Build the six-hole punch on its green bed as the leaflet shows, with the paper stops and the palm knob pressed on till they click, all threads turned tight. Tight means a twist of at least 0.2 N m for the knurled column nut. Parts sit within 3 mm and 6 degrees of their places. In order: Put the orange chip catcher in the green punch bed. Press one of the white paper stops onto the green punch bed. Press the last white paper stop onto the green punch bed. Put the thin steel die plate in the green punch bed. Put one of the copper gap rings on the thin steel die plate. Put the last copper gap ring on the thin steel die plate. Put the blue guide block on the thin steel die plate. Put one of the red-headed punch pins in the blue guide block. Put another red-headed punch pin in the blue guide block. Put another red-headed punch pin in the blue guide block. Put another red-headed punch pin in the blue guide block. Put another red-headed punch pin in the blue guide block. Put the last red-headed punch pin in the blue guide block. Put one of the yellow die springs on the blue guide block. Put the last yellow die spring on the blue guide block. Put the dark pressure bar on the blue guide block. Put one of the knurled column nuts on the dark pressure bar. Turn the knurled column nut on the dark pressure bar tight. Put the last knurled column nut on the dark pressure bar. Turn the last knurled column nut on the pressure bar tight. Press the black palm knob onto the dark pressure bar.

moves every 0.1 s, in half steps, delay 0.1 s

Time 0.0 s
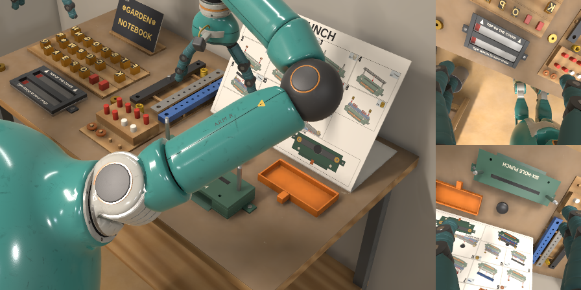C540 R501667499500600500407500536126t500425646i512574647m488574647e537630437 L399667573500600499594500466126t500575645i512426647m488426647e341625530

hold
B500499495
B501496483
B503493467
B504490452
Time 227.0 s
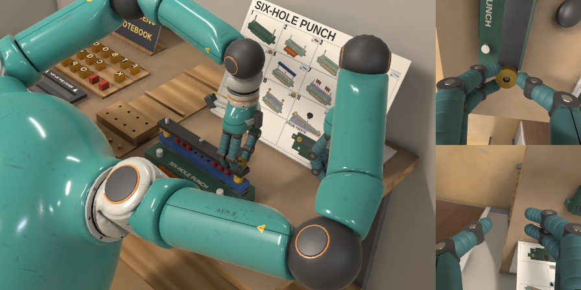C540 R556677439500600499413500550040t500471646i512528646m488528646e536649374 L513701479499600499568501573017t500517645i512483647m488483646e458638529

L501500498501618498500m500509497
L500500500500616500500t500486494i500512496m500510497
L498500499500616500500e506516502
L498500499500618500500
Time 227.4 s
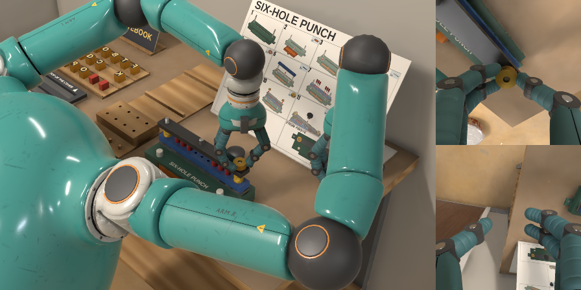C540 R555677439500600499413500550040t500471646i512528646m488528646e536649374 L513701479499600499599501486016t500517645i512484646m488483646e460644530

L498500499500618500500
L498500499500618500500
L498500499501616498500
L498500499501616498500
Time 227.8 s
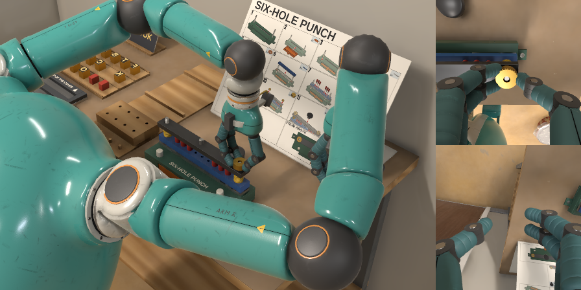C540 R555677439500600499413500550040t500471646i512528646m488528646e536649374 L513701478499600500553500415016t500517645i512484646m488484646e461648531

L499500502500616500500
L499500502500616500500
L499500502500618500500
L499500502500616500500
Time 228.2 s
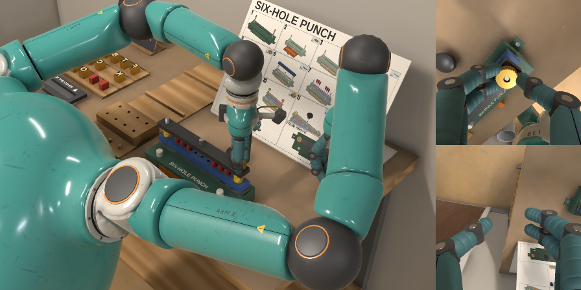C540 R555677439500600499413500550040t500471646i512528646m488528646e536649374 L513701478500600500480500402016t500517645i512484646m488484646e461651532

L499500502500618500500
L499500502500618500500
L499500502500616500500
L499500502502616501500
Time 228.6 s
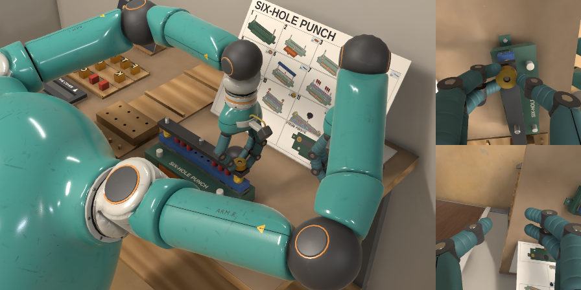C540 R555677439500600499413500550040t500471646i512528646m488528646e536649374 L512701479500600500408500462016t500517645i512484647m488484646e462655532

L502500501502616501500
L502500501500612500500
L502500501500584500500
L500500500500552500500
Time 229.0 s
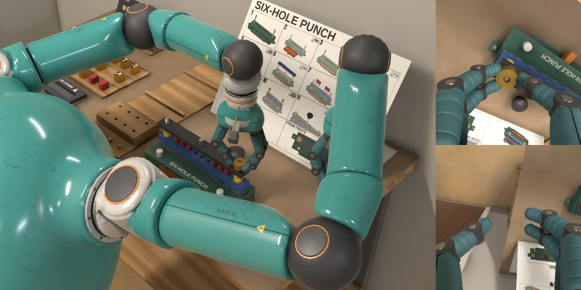C540 R555677439500600499413500550040t500471646i512528646m488528646e536649374 L512702479500600500406500534016t500517645i512484647m488484646e462656532

L500500500500524500500
hold
hold
L500500500499496502500t500489496i500508497m500507497
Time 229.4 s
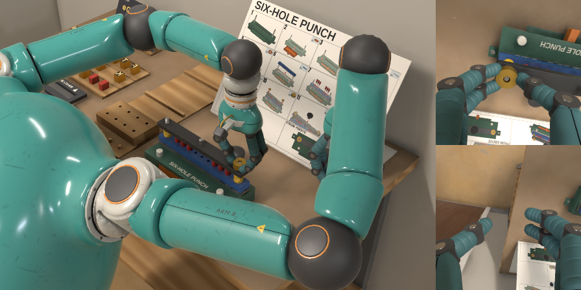C540 R555677439500600499413500550040t500471646i512528646m488528646e536649374 L512702479500600500417500555016t500517645i512484647m488484646e462657533

L501500498500490503500t500496499i500503499m500503499
L501500498502472501500t500501500i500499500m500499500
L500500497500450500500t500502500i500498500m500498500
L498500499500420500500t500503499i500496500m500496500e497488500
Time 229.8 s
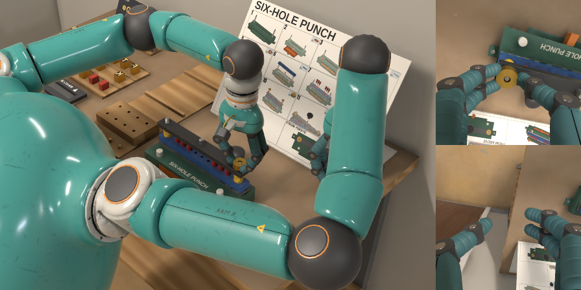C540 R555677439500600499413500550040t500471646i512528646m488528646e536649374 L512701479499600500412499547018t500518646i512483647m488483646e463657532

L500500500500396500500t500503500i500496500
L500498500500386500500
L501500498500382500500t500501500
L501500498500382500500t500501500i500499500m500499500
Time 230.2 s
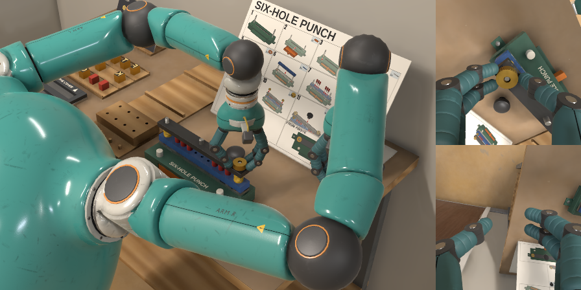C540 R555677439500600499413500550040t500471646i512528646m488528646e536649374 L512701479499600500402499479025t500522645i512479647m488480646e462654532

L501500498500384500500i500499500
L500500500500384500500t500501500
L500500500500384500500e496482499
L501500498500384500500
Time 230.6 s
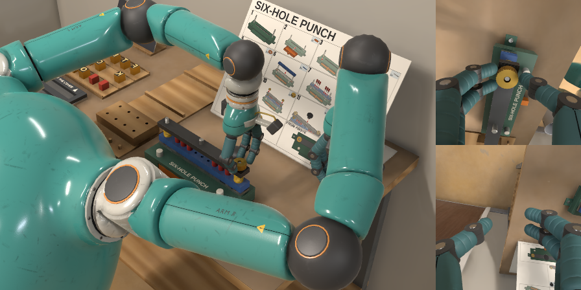C540 R555677439500600499413500550040t500471646i512528646m488528646e536649374 L512701479499600500463499407027t500523645i512478647m488479646e461651532

L503500500501382498500
L502500501501384498500
L502500501500384500500
L502498501498384499500
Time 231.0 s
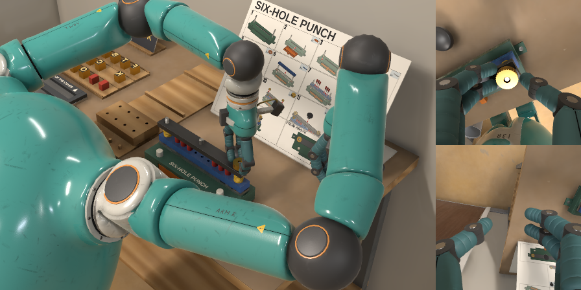C540 R555677439500600499413500550040t500471646i512528646m488528646e536649374 L513701479500600500547500412027t500523645i512478647m488479646e461647531

L502500501498382499500
L500500503500382500500e495476494
L499500502500384500500
L500500500500384500500
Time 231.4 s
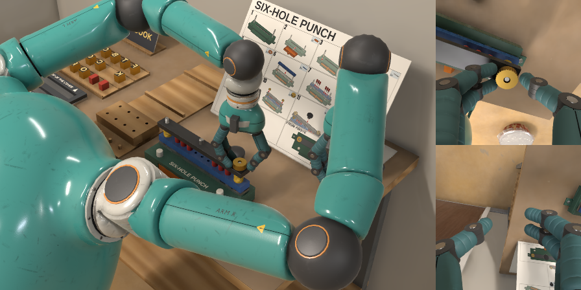C540 R555677439500600499413500550040t500471646i512528646m488528646e536649374 L513701479500600500598500479027t500523645i512478647m488479646e459643530

L500500500500382500500
L499500502500382500500
L499500502500384500500
L499500502498384499500e493472490
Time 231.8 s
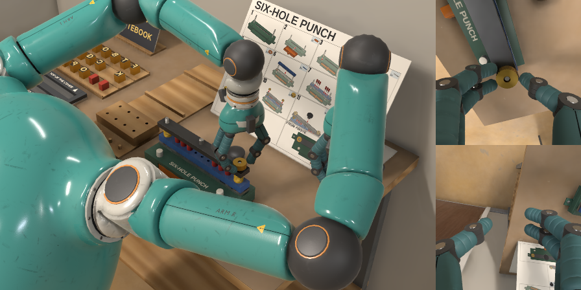C540 R555677439500600499413500550040t500471646i512528646m488528646e536649374 L513701479500600501585500552027t500523645i512478647m488479646e458640529

L499500502500382500500
L499498502500382500500
L498500499500382500500
L498500499500384500500
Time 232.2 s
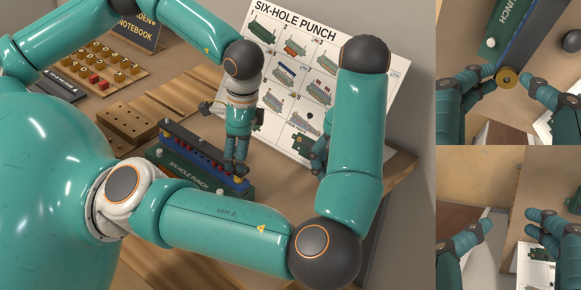C540 R555677439500600499413500550040t500471646i512528646m488528646e536649374 L513701479499600501504499600027t500523645i512478647m488479646e456633526

L498500499498390499500
L500500500498416499500
L499500502500448500500e493480485
L500500500500476500500
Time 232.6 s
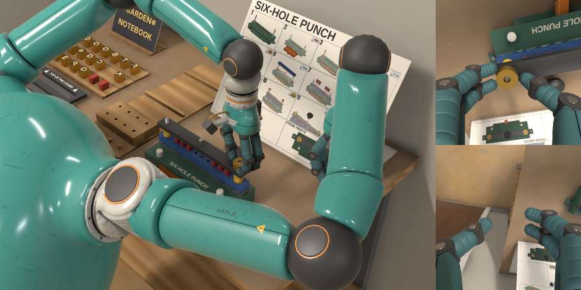C540 R555677439500600499413500550040t500471646i512528646m488528646e536649374 L512701479500600500442500582027t500523645i512478647m488479646e455629524

hold
hold
hold
L500498500500506500500t500495500i500505500m500504500
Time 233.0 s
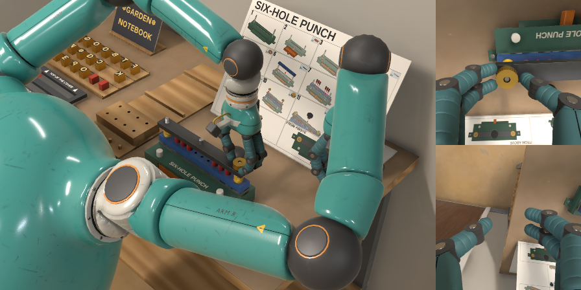C540 R555677439500600499413500550040t500471646i512528646m488528646e536649374 L512701479500600500434500575027t500523645i512478647m488479646e454627523

L500498500500514500500
L500500503500532500500i500505500
L502500501500552500500t500501500m500504500
L500502500500580500500t500501500i500501499m500504500
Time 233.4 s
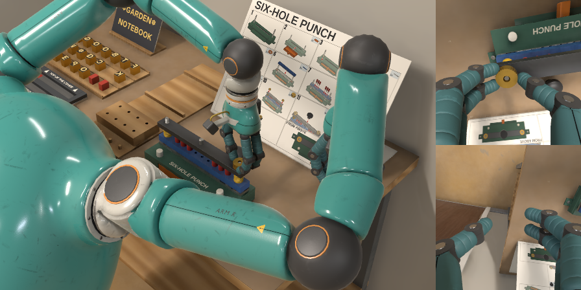C540 R555677439500600499413500550040t500471646i512528646m488528646e536649374 L513701479500600500453500588021t500519646i512481647m488482646e455629524

L502502501500602500500t500497499i500503499m500501500
L502500501502614501500t500491497i500507497m500504498
L500500500502616501500t500486495i500511496m500508497
L500500500500616500500i500512496
